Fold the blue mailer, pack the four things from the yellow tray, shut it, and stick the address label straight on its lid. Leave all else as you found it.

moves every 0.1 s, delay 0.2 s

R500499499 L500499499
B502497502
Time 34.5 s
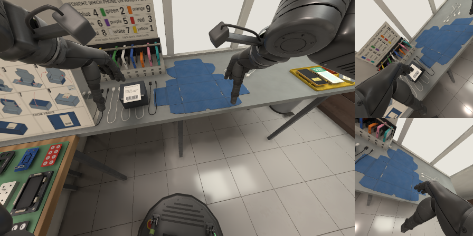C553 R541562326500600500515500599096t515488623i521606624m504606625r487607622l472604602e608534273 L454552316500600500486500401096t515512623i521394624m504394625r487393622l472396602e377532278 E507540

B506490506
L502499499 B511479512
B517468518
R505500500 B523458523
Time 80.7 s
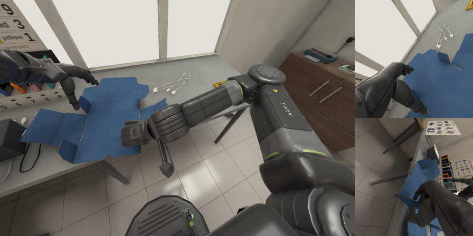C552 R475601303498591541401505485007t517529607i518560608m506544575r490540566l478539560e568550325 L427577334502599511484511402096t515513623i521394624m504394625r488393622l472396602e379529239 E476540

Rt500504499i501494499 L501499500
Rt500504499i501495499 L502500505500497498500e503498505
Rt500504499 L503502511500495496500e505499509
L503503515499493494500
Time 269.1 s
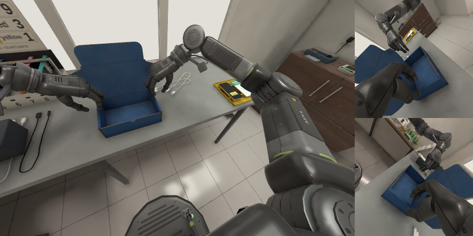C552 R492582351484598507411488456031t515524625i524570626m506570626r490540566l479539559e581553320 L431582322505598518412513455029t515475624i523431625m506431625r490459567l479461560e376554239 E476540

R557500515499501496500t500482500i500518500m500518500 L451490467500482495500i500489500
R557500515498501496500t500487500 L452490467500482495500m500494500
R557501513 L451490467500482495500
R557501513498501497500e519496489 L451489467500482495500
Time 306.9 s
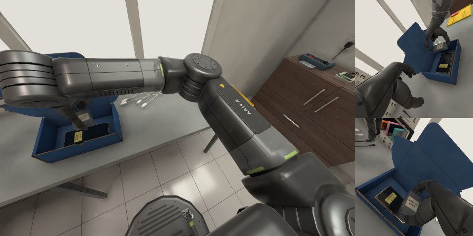C552 R427583311501600500444500583064t515507624i524585625m506585625r490543556l478542551e518543318 L377571288510597524464526410066t515493624i524413625m507413625r490459567l479461560e370550182 E476540

R483541495
R493541499500501501500
R500533501
R501522499
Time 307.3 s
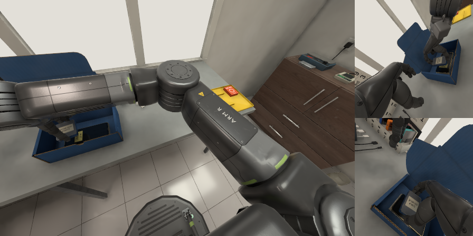C552 R415594307501600500446501584064t515507624i524585625m506585625r490543556l478542551e505545310 L377571288510597524464526410066t515493624i524413625m507413625r490459567l479461560e371550182 E476540

R502511499
R501505500
hold
hold
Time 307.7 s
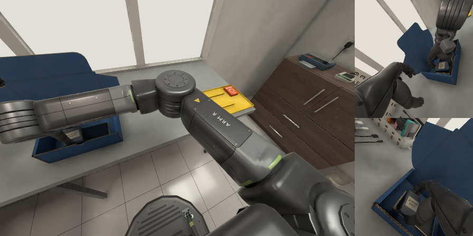C552 R414602307500600500446500584064t515507624i524585625m506585625r490543556l478542551e504551310 L377571288510597524464526410066t515493624i524413625m507413625r490459567l479461560e371550182 E476540

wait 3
R502498499
R503498500
hold
hold
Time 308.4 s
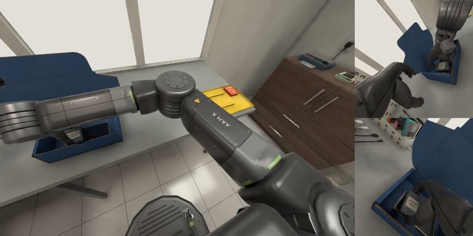C552 R414603307500600500446500584064t515507624i524585625m506585625r490543556l478542551e504551310 L377571288510597524464526410066t515493624i524413625m507413625r490459567l479461560e371550182 E476540

hold
R501499499t500509500i500496501m499495500
Rt500503500i500499500m500498500
Rt500499500i500501500m500501500
Rt500499500
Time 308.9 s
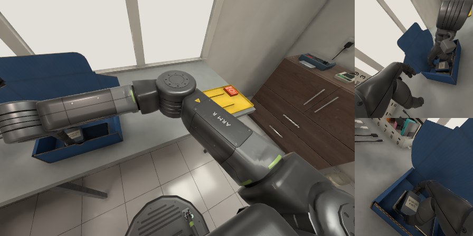C552 R415603307500600500446500584064t515507624i524585625m506585625r490543556l478542551e505551311 L377571288510597524464526410066t515493624i524413625m507413625r490459567l479461560e371550182 E476540

Rt500498500i500502500m500502500
Rt500498500i500503500m500503500
Rt500495500i500507500m500506500r500499501l500499501
Rt500492500i500509500m500509500r500499502
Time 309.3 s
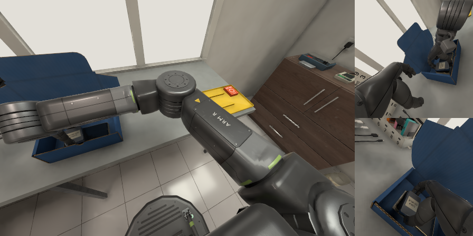C552 R415603307500600500446500584068t515505624i524587625m506587625r490543556l478542551e504551311 L377571288510597524464526410066t515493624i524413625m507413625r490459567l479461560e371550182 E476540

Rt500494500r500498506l500499504
Rr500499504l500499504
Rr500497504l501499506
R501498500r500499505
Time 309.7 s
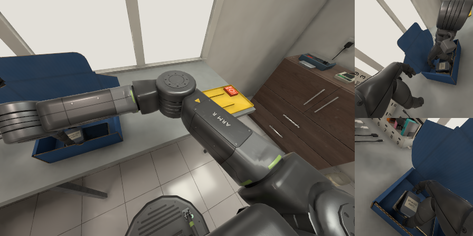C552 R415603307500600500446500584084t515497624i524596625m506595625r490542558l478541552e504551311 L377571288510597524464526410066t515493624i524413625m507413625r490459567l479461560e371550182 E476540

R501495500l501499504
R502484499r500501503l500500502
R503470499r500500502
R507456501
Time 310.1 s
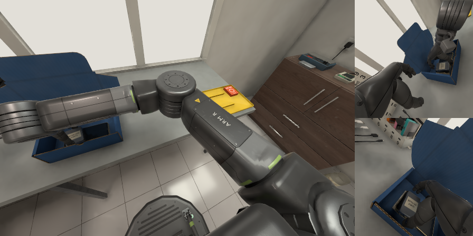C552 R414602307500600500446500584085t515497624i524597625m506596625r490540564l479539558e504551311 L377571288510597524464526410066t515493624i524413625m507413625r490459567l479461560e371550182 E476540

R515452505e509470505
R532462512e526469515
R548476518500501500500e541477523
R560488522e551490527
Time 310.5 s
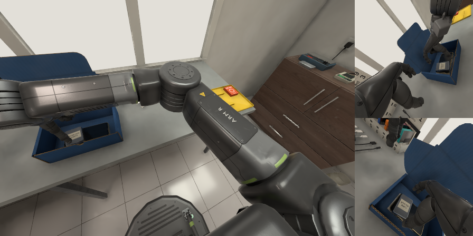C552 R417589308500600500446500584085t515497624i524597625m506596625r490540566l478539559e506544312 L377571288510597524464526410066t515493624i524413625m507413625r490459567l479461560e371550182 E476540

R562493523500501500500e555497525
R562496524500501499500e557503522
R562498525500502499500e559509519
R561499528e560511515
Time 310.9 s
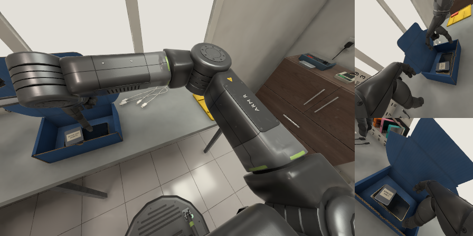C552 R436583315499600500447500585085t515497624i524597625m506596625r490540566l478539559e525538320 L377571288510597524464526410066t515493624i524413625m507413625r490459567l479461560e370550182 E476540

R559499531e561508510
R558499533499501500500e562506505
R557500533500502500500e561506500
R557500534e561506496
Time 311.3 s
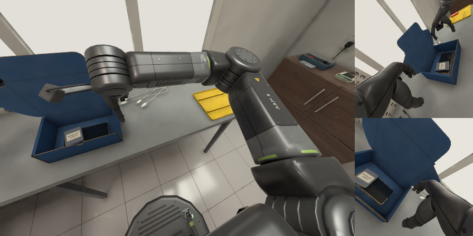C552 R458582324500600500449500586085t515497624i524597625m506596625r490540566l478539559e547541326 L377571288510597524464526410066t515493624i524413625m507413625r490459567l479461560e370550182 E476540

R557500533e559505491
R558500534500501499500
R557499533499502500500
R557501534
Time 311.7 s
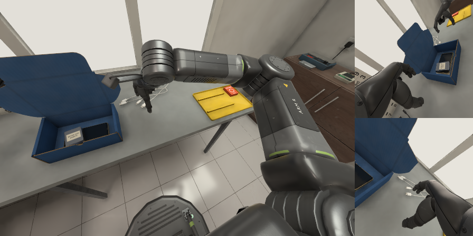C552 R479583337500600500450500587085t515497624i524597625m506596625r490540566l478539559e571543324 L377571288510597524464526410066t515493624i524413625m507413625r490459567l479461560e370550182 E476540

R557501534500502500500
R557500534
R557500533e542502476
R558499533500501500500
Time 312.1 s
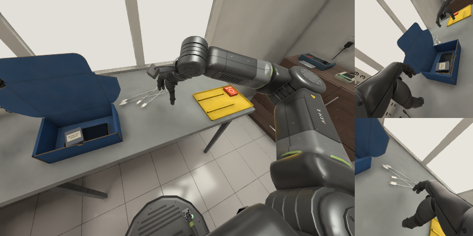C552 R500583349500600499452500588085t515497624i524597625m506596625r490540566l478539559e590547317 L376571288510597524464526410066t515493624i524413625m507413625r490459567l479461560e370550182 E476540

R558500533500502500500
R558500531
R559502528500502500500
R561502526
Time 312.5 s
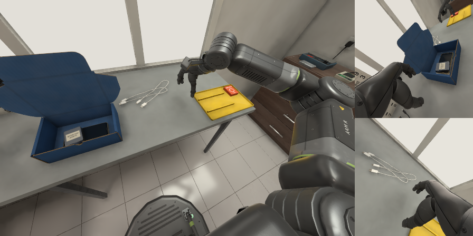C552 R522583361500600500453500588085t515497624i524597625m506596625r490540566l478539559e605547307 L377570288510597524464526410066t515493624i524413625m507413625r490459567l479461560e370550182 E476540

R561503525501502500500
R561503525
R561503525500502500500
R561503525500502500500e511497487
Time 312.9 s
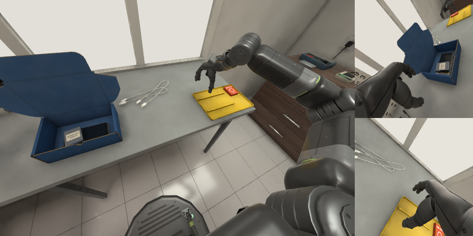C552 R544584371500600499455500589085t515497624i524597625m506596625r490540566l478539559e614549299 L376570288510597524464526410066t515493624i524413625m507413625r490459567l479461560e370550182 E476540

R561503525
R561504525501502500500
R559507524
R554517523500502499500
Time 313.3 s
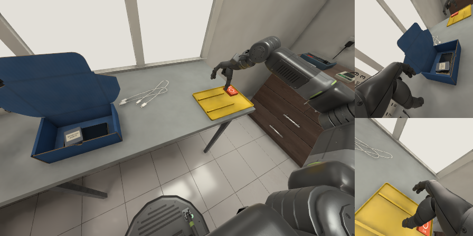C552 R567586380500600499457500590085t515497624i524597625m506596625r490540566l478539559e619549293 L376571288510597524464526410066t515493624i524413625m507413625r490459567l479461560e370550182 E476540

R546525521500502499500
R533530517
R523527513501502500500
R512517506
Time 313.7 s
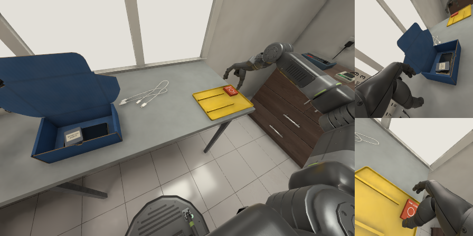C552 R587592388500600499459501591085t515497624i524597625m506596625r490540566l478539559e619551293 L376571288510597524464526410066t515493624i524413625m507413625r490459567l479461560e369550182 E476540

hold
hold
hold
hold
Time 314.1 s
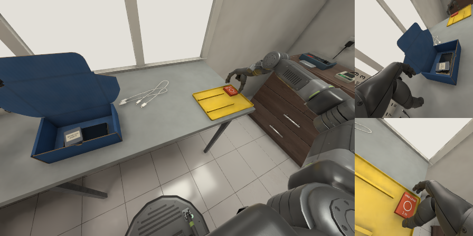C552 R593599391500600500461500592085t515497624i524597625m506596625r490540566l478539559e618552294 L376571288510597524464526410066t515493624i524413625m507413625r490459567l479461560e369550182 E476540

R500499500
R500500500
R500508499
R501516498
R501515498
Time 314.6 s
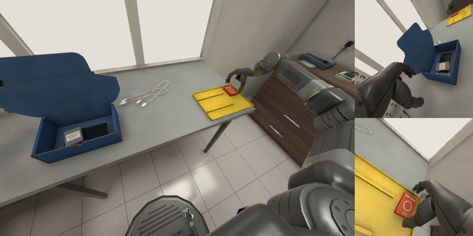C552 R593600392500600500461500592085t515497624i524597625m506596625r490540566l478539559e618552294 L376571288510597524464526410066t515493624i524413625m507413625r490459567l479461560e370550182 E476540

R501507498
R502501496
R502500494
R502501494
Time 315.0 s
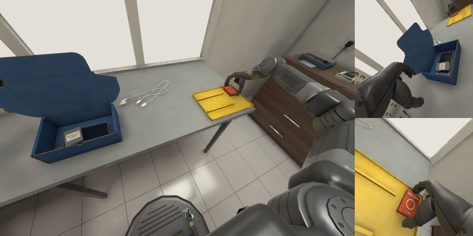C552 R593604391500600500461500592085t515497624i524597625m506596625r490540566l478539559e618553293 L376571288510597524464526410066t515493624i524413625m507413625r490459567l479461560e369550182 E476540

R501503497500499500500
hold
hold
R500499499
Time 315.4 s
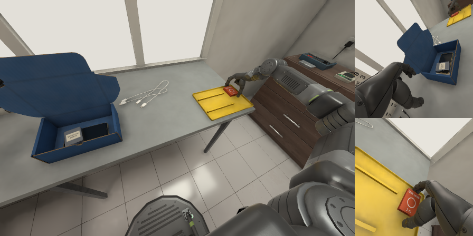C552 R594605390500600500460500592085t515497624i524597625m506597625r490540566l478539559e619553292 L376571288510597524464526410066t515493624i524413625m507413625r490459567l479461560e370550182 E476540

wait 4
R499499499
hold
hold
hold
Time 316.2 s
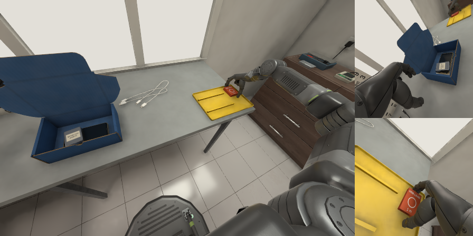C552 R594606390500600500460500592085t515497624i524597625m506597625r490540566l478539559e619553292 L376571288510597524464526410066t515493624i524413625m507413625r490459567l479461560e370550182 E476540

Rt500503500i500496500m500497500
Rt500505500i500494500m500495500
Rt500505500i500494500m500495500
Rt500505500i500494500m500495500
Rt499505500i500494500m500495500
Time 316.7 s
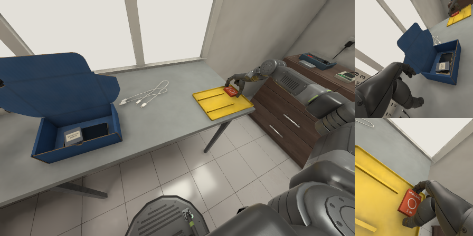C552 R594606390500600500460500592078t516500624i524592625m506593625r490540566l478539559e619553292 L376571288510597524464526410066t515493624i524413625m507413625r490459567l479461560e370550182 E476540

Rt499505500i500494500m500495500
Rt499500500i500499500m500495500
Rt500502500i500498500m500499500
Rt501508500i499496500m500498499r500501499l501500499
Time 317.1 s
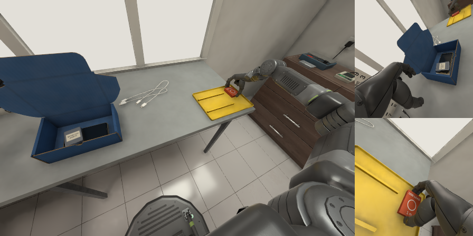C552 R594606390500600500460500592070t515504624i524587625m506588625r490540566l478539559e619553292 L376571288510597524464526410066t515493624i524413625m507413625r490459567l479461560e370550182 E476540

Rt501513500i499494500m500497499r500500497l501500497
R500497499t501513500m500495499
R500490499t501513500i500492500m500494500r500500497
R500480499m500493500r500500497l500500498
R500469499r500500497l500500498
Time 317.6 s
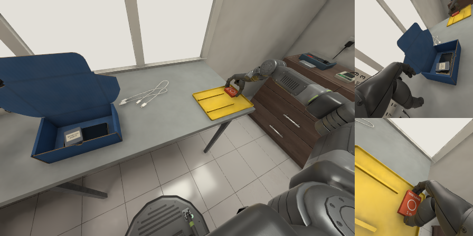C552 R594606390500600500460500592068t515505624i524587625m506588625r490540564l479539557e619553292 L376571288510597524464526410066t515493624i524413625m507413625r490459567l479461560e370550182 E476540

R500463499r500500497l500500498
R500471499m500494499r500500497l500501498
hold
Rr500501498l500501498
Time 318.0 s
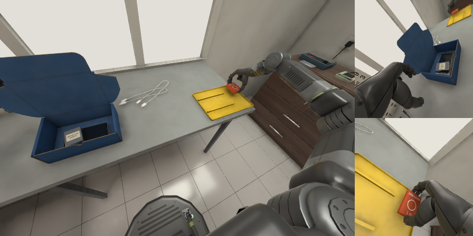C552 R594597390500600500460500592067t515505624i524586625m506587625r491540560l479540555e619552292 L376571288510597524464526410066t515493624i524413625m507413625r490459567l479461560e370550182 E476540

hold
hold
R484489490r499501499l500501499
R466480480
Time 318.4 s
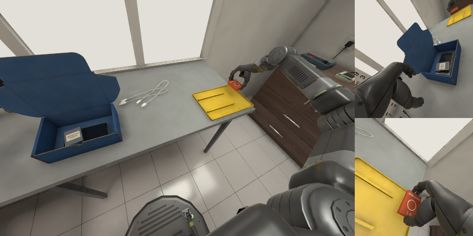C552 R594593390500600500460500592067t515505624i524586625m506587625r491541558l479541552e619551292 L376571288510597524464526410066t515493624i524413625m507413625r490459567l479461560e370550182 E476540

R450477474
R446483473r500501499l500500499
R442489474e498495504
R440493474
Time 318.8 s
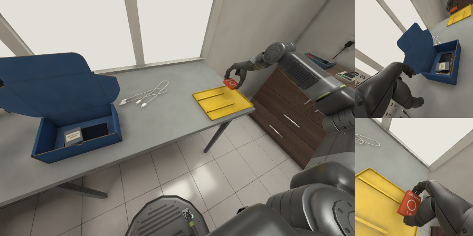C552 R581588384500600500460500592067t515505624i524586625m507587625r490541557l478542552e620551290 L376571288510597524464526410066t515493624i524413625m507413625r490459567l479461560e370550182 E476540

R439494474500501500500
R440495473
R440495473
R440495474
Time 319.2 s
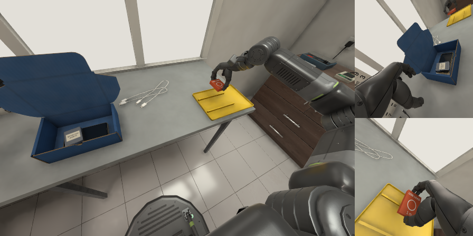C552 R559585375501600500461500592067t515505624i524586625m507587625r490542556l478542551e619549292 L376571288510597524464526410066t515493624i524413625m507413625r490459567l479461560e370550182 E476540

R440495474e478496524
R440496473e474495526
R441496471e470493527
R442497470
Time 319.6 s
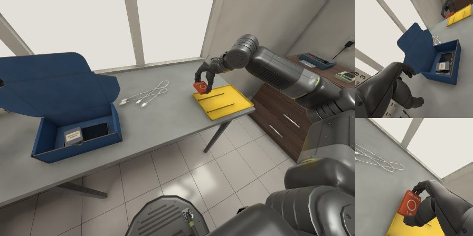C552 R536584366500600500461500592067t515505624i524586625m507587625r490542556l478542551e613549300 L376571288510597524464526410066t515493624i524413625m507413625r490459567l479461560e370550182 E476540

R443497468
R444498467499500501500
R444498466
R444498466e450493525
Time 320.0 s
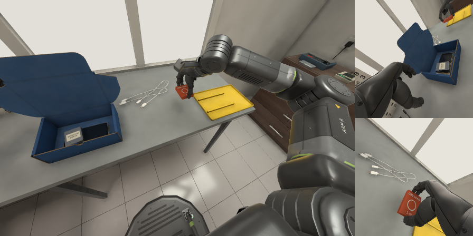C552 R514583355500600500461500592067t515505624i524586625m507587625r490542556l478542551e602547310 L376571288510597524464526410066t515493624i524413625m507413625r490459567l479461560e370550182 E476540

R444498466e446491523
R444498467
R443498467500500500500
R444498467
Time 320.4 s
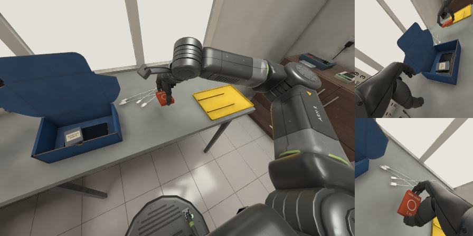C552 R493583343500600500461500592067t515505624i524586625m507587625r490542556l478542551e584545320 L377571288510597524464526410066t515493624i524413625m507413625r490459567l479461560e370550182 E476540

R444497467e436493508
R445498467e434492502
R445498467e435492498
R445498467e435494493
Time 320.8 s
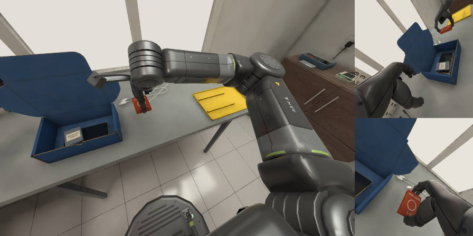C552 R471582331500600499461501592067t515505624i524586625m507587625r490542556l478542551e561543326 L377571288510597524464526410066t515493624i524413625m507413625r490459567l479461560e370550182 E476540

R444498470
R443499472
R446509476
R453520481
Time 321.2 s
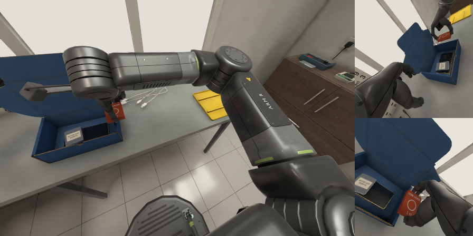C552 R450582320500600500461501592067t515505624i524586625m507587625r490542556l478542551e537540324 L377571288510597524464526410066t515493624i524413625m507413625r490459567l479461560e370550182 E476540

R468533489e467516487
R485539496e484518494
R497536500
R501527501
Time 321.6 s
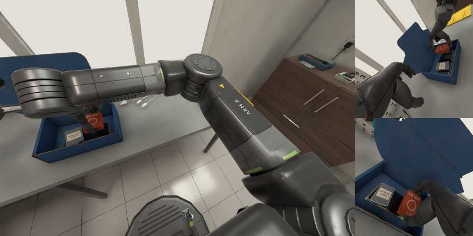C552 R434591315501600499461501592067t515505624i524586625m507587625r490542556l478542551e519544319 L377571288510597524464526410066t515493624i524413625m507413625r490459567l479461560e371550182 E476540

R502516500
R501509500
hold
R501500500501501500500
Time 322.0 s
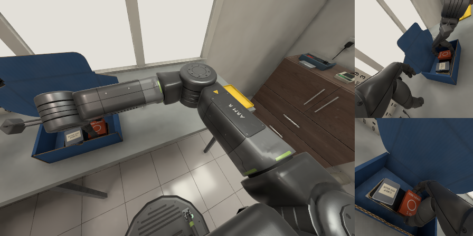C552 R433601315500600499461501592067t515505624i524586625m507587625r490542556l478542551e518549319 L377571288510597524464526410066t515493624i524413625m507413625r490459567l479461560e370550182 E476540

hold
hold
hold
hold
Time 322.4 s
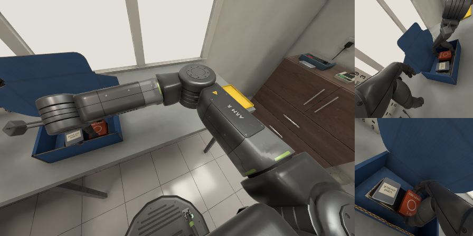C552 R433602315500600500462500592067t515505624i524586625m507587625r490542556l478542551e518550319 L377571288510597524464526410066t515493624i524413625m507413625r490459567l479461560e370550182 E476540

hold
R502499500
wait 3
Rt500510500i500495500m500496500r500501500
R501498499t500503500i500498500m500499500
Rt500499500i500501500m500501500r500499500
Rt500499500i500501500m500501500r500499500
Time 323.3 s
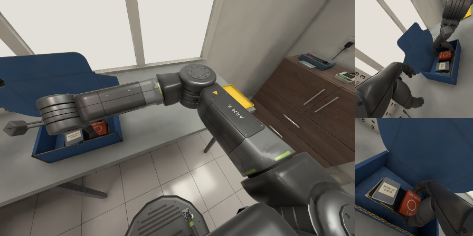C552 R433602315500600500462500592067t515505624i524586625m507587625r490542556l478542551e518550319 L377571288510597524464526410066t515493624i524413625m507413625r490459567l479461560e370550182 E476540

Rt500499500i500502500m500502500
Rt500498500i500503500m500502500
Rt500495500i500507500m500506500r500500501l500499501
Rt500493500i500509500m500508500r500498503
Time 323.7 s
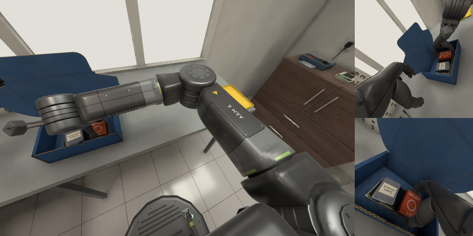C552 R433601315500600500462500592072t515503624i524589625m507589625r490542556l478542551e518550319 L377571288510597524464526410066t515493624i524413625m507413625r490459567l479461560e370550182 E476540

Rt500495500r500499506l500499504
Rt500498500i499503500
Rr500500503l501499506
R502498500r500500502
